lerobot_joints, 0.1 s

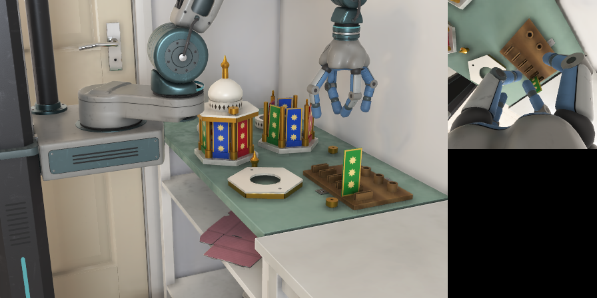R joints 41 -34 19 104 0 58 82, 560 -155 946, 0 0 -100, 2 -100 0, 8, tips 0 -14 158, 64 0 158, 0 13 158, -64 0 157. Torso joints 583. Base. Camera -173 -1286 1304, 34 88 -33, 93 -37 -1
{"j1.pos": 41.0, "j2.pos": -33.9, "j3.pos": 18.7, "j4.pos": 104.1, "j5.pos": -0.1, "j6.pos": 57.5, "j7.pos": 81.7, "grip.pos": 5, "thumb_x.pos": 0.0, "thumb_y.pos": -13.7, "thumb_z.pos": 157.9, "index_x.pos": 64.2, "index_y.pos": 0.0, "index_z.pos": 157.6, "middle_x.pos": 0.0, "middle_y.pos": 13.4, "middle_z.pos": 157.7, "ring_x.pos": -63.8, "ring_y.pos": 0.0, "ring_z.pos": 157.5, "t1.pos": 583.4, "forward.pos": 0.0, "left.pos": 0.0, "turn_left.pos": 0.0}

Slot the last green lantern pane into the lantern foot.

{"j1.pos": 44.0, "j2.pos": -30.2, "j3.pos": 19.0, "j4.pos": 104.6, "j5.pos": -0.2, "j6.pos": 56.7, "j7.pos": 83.8, "grip.pos": 5, "thumb_x.pos": 0.0, "thumb_y.pos": -13.6, "thumb_z.pos": 157.9, "index_x.pos": 64.5, "index_y.pos": 0.0, "index_z.pos": 157.6, "middle_x.pos": 0.0, "middle_y.pos": 13.5, "middle_z.pos": 157.7, "ring_x.pos": -63.3, "ring_y.pos": 0.0, "ring_z.pos": 157.5, "t1.pos": 583.4, "forward.pos": 0.1, "left.pos": 0.0, "turn_left.pos": 0.0}
